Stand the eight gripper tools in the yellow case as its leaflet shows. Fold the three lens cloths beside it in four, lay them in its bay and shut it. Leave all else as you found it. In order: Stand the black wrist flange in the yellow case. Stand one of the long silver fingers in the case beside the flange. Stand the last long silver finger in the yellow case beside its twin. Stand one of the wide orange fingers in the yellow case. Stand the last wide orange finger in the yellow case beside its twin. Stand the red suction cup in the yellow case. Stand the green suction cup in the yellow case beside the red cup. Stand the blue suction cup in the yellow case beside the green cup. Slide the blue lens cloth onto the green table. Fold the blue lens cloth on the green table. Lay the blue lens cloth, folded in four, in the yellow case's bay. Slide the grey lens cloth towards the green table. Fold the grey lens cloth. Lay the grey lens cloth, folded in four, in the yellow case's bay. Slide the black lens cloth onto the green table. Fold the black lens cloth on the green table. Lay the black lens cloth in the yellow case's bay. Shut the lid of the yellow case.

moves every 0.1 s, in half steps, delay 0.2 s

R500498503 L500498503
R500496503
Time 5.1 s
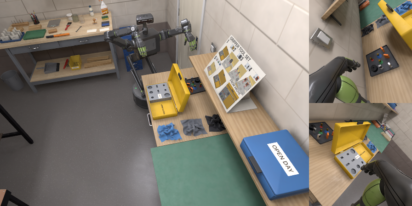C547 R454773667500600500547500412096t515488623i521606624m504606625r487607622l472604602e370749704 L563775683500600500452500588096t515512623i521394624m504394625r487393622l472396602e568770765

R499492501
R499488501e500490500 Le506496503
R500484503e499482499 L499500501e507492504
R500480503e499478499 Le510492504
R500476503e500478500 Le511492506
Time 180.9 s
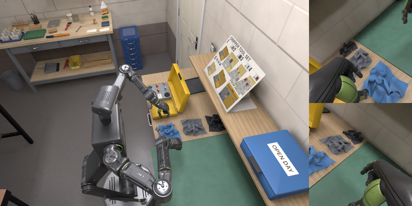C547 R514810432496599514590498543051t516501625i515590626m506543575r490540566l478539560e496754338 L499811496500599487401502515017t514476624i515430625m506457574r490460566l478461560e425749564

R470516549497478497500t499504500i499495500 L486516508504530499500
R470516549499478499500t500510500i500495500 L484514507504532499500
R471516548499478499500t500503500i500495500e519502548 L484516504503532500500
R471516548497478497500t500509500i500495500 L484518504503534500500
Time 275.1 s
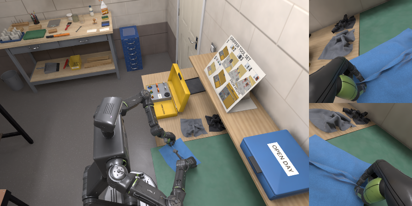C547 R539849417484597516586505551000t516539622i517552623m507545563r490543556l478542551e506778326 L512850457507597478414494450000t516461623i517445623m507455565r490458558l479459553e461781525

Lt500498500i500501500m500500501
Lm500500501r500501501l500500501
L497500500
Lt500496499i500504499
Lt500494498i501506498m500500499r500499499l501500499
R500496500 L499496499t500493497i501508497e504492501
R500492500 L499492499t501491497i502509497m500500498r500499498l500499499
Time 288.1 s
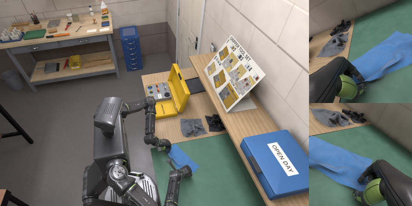C547 R529848400489597519586500551011t515529625i515565625m506543574r490541565l478540559e495777308 L503848441512597480413501450000t516460623i516446624m507456565r490458558l479459552e470788513

hold
R497492500l500499501
R499486501
R499482501
R501478501
R507474504499500501500
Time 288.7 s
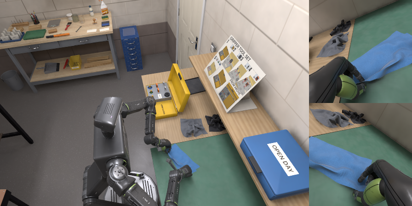C547 R529846401489597519586500551011t515528624i515565625m507543574r490541566l478539560e495776308 L503848441512597480413501450000t516460623i516446624m507456565r490458558l479459552e470788513

R513476510499500504500
R520488514496500507500
R524502519494500511500
R527510519493500513500
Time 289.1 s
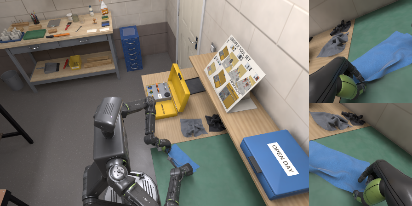C547 R531841402487597518586502551011t515528625i515565625m506543574r490541566l478539560e498774310 L503848441512597480413501450000t516460623i516446624m507456565r490458558l479459552e470788513

R525510517493500510500
R521508516494500508500
R518506513494500508500e521492533
R513504510
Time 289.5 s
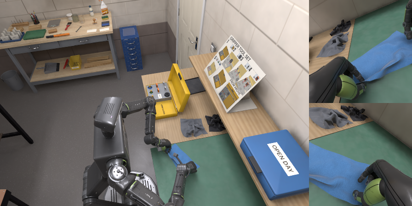C547 R537844405478597513586512550011t515528625i515565625m506543574r490541566l478539560e503773318 L503848441512597480414501450000t516460623i516446624m507456565r490458558l479459552e470788513

R508502509497500503500
L497498500
hold
hold
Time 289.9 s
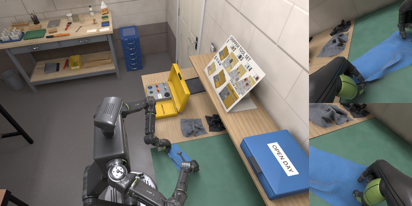C547 R540845407474596511585517550011t515528625i515565625m506543574r490541566l478539560e505772321 L503848441512597480413501450000t516460623i516446624m507456565r490458558l479459552e470788513

R499500499
R499502499
R497506500
R499506501
R499506501
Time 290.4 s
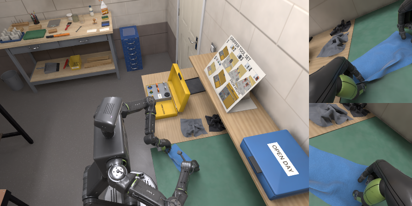C547 R540846407474596511585517550011t515528625i515565625m507543574r490541566l478539560e505772321 L503848441512597480413500450000t516460623i516446624m507456565r490458558l479459552e470788513

R497506500
R497506500
R499504501
hold
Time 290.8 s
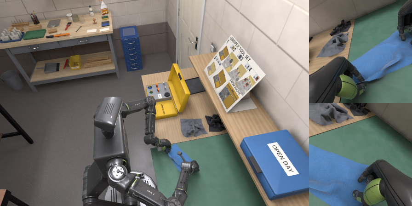C547 R540848407474596511585517550011t515528625i515565625m507543574r490541566l478539560e505773322 L503848441512597480413501450000t516460623i516446624m507456565r490458558l479459552e470788513

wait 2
R496500499i499501500
R494500497
R493500496
R492500494
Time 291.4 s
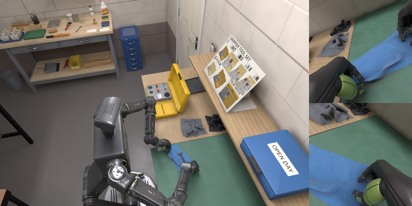C547 R540848407474596511585517550011t515528625i515565625m507543574r490541566l478539560e505774322 L503848441512597480413501450000t516460623i516446624m507456565r490458558l479459552e470788513

R490500493
R489500491
R487500493i500501501
R489500494
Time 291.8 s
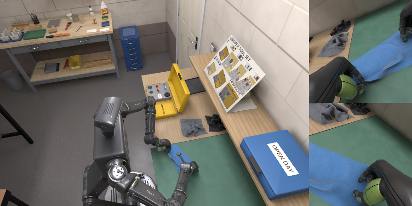C547 R538848406474596511585517550011t515528625i515565625m507543574r490541566l478539560e504774320 L503848441512597480413501450000t516460623i516446624m507456565r490458558l479459552e470788513

R490500493
R489500491i499501500
R487500493
R490500496
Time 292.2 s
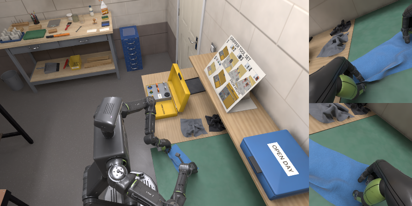C547 R537848405475596511585517550011t515528625i515565626m507543574r490541566l478539560e503774318 L503848441512597480413501450000t516460623i516446624m507456565r490458558l479459552e470788513

R493500496
hold
R496500499
hold
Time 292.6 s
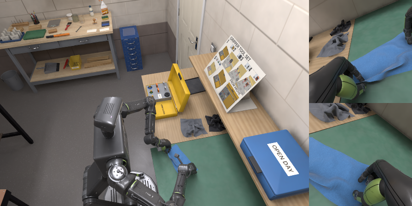C547 R535848403474596511585517550011t515528625i515566626m507543574r490541566l478539560e503774317 L503848441512597480413501450000t516460623i516446624m507456565r490458558l479459552e470788513

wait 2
R497498500
R497494500
R500488500
R503482503t500497500i500502500
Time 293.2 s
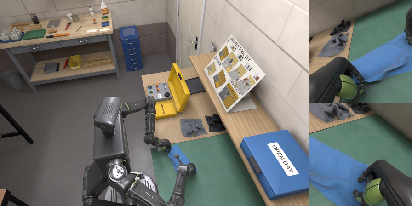C547 R535848403474596511585517550011t515528625i515566626m507543574r490541566l478539560e503773317 L503848441512597480413501450000t516460623i516446624m507456565r490458558l479459552e470788513

R507486507501500499500
R513492510503500497500t500496500i500504500
R517496509503500494500
R518496510503500494500t500496500i500504500
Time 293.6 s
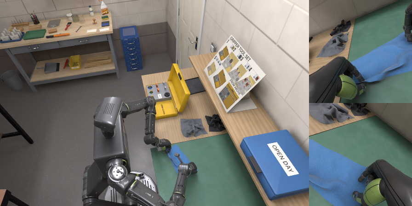C547 R537845404475596512585516550016t515525625i515568626m507543574r490541566l478539560e503773317 L503848441512597480413501450000t516460623i516446624m507456565r490458558l479459552e470788513

R517498512503500494500e507496510
R517498512503500494500t500496500i500504500
R518498510503500494500t500496500
R518498510503500494500t500496500i500504500
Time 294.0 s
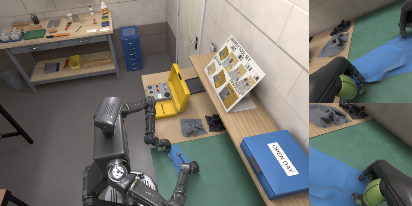C547 R541845407479597514586512550022t515521625i515573626m507543574r490541566l478539560e504772319 L503848441512597480413501450000t516460623i516446624m507456565r490458558l479459552e470788513

R517498509503500494500t500496500i500503500
R515498510t500496500i500504500
R515498510503500497500
R513498507503500494500t500497500i500503500
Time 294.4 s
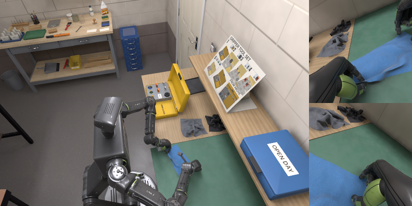C547 R545845409482597515586508551029t515516625i515577626m506543574r490541566l478539560e505773321 L503848441512597480413501450000t516460623i516446624m507456565r490458558l479459552e470788513

R510500504
R506498503
hold
hold
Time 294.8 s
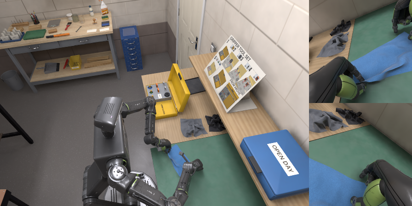C547 R548846410484597516586505551033t515514625i515580626m506543574r490541566l478539560e506774322 L503848441512597480413501450000t516460623i516446624m507456565r490458558l479459552e470788513

hold
R499500501
R499502501
R497504500
R497504500
R497506500
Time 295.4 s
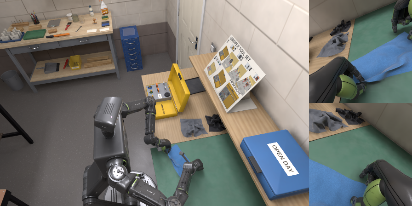C547 R548846410484597517586505551033t515514625i515580626m506543574r490541566l478539560e506774323 L503848441512597480413501450000t516460623i516446624m507456565r490458558l479459552e470788513

R497508500
R499508501
R499506501
R497504500
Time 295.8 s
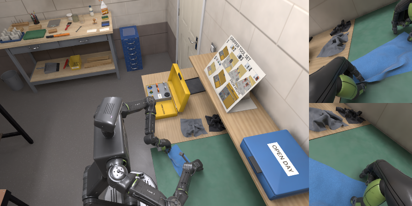C547 R548848410484597517586505551033t515514625i515580626m506543574r490541566l478539560e505776323 L503848441512597480413501450000t516460623i516446624m507456565r490458558l479459552e470788513

hold
hold
R496504499t500504500i500496500
R494504497t501509499i501492499m500500498r500500498l501501498
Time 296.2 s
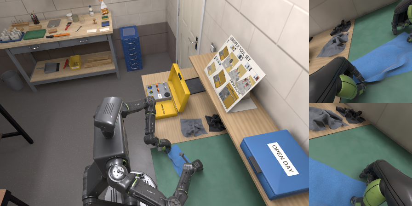C547 R548848410485597517586505551033t515514625i515579626m506543574r490541566l478539560e505776323 L503848441512597480413501450000t516460623i516446624m507456565r490458558l479459552e470788513

R493504496t501513498i501487498m500500497r500500497l501500497
R490504496m500500497r500500497l501500497
R492502497t501511498i501489498m500500497r500500497l501500497
R494500497500502503500t499494501i499504501m500500503r500500503l500500503
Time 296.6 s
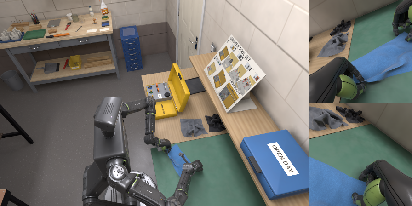C547 R548849410485597517586505551015t516526623i516568624m507544571r490541564l479539557e505776323 L503848441512597480413500450000t516460623i516446624m507456565r490458558l479459552e470788513

R494500497t499498501i499500501m500500503r500500503l500500503
R494500497499500501500t500504500i500496500m500500499r500500499l500501500
R494500497t501512498i501490498l501500497
R494502497499500501500t501512498i501489498m500500497l501500497
